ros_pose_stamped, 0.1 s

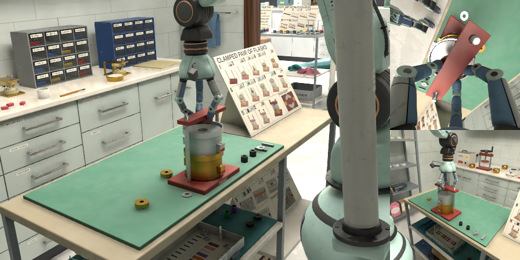R 378 11 192, -2 0 -100, 100 2 -2, 36, tips 0 -32 146, 15 15 144, -18 15 144. Base. Camera -246 839 499, 58 -75 -32, -80 -60 -4
pose: {position: {x: 0.3781, y: 0.0113, z: 0.1917}, orientation: {x: -0.701, y: -0.713, z: 0.008, w: 0.010}}
gripper: {position: 0.0356}
thumb: {thumb_x: 0.0000, thumb_y: -0.0321, thumb_z: 0.1457}
index: {index_x: 0.0152, index_y: 0.0153, index_z: 0.1440}
middle: {middle_x: -0.0183, middle_y: 0.0151, middle_z: 0.1442}
base: {forward: 0.0000, left: 0.0000, turn_left: 0.000}

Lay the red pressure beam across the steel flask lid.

pose: {position: {x: 0.3776, y: 0.0117, z: 0.1882}, orientation: {x: -0.701, y: -0.713, z: 0.008, w: 0.010}}
gripper: {position: 0.0208}
thumb: {thumb_x: 0.0000, thumb_y: -0.0053, thumb_z: 0.1338}
index: {index_x: -0.0083, index_y: -0.0043, index_z: 0.1260}
middle: {middle_x: 0.0056, middle_y: -0.0032, middle_z: 0.1277}
base: {forward: -0.0001, left: 0.0000, turn_left: 0.000}
